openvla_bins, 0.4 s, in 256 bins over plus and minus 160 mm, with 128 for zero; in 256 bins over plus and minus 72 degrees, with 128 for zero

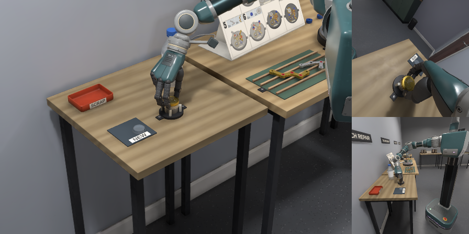R -14 -52 1696, 2 83 56, -56 48 -68, 38, tips 15 21 124, 24 74 126, 6 74 125, -10 43 56, -22 42 51. Base. Camera 946, -1 -83 -56

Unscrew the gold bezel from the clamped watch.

128 128 127 127 60 82 62 128 128 128 128 128 128 128 128 128 128 128 128 128 128 128 128 128 128
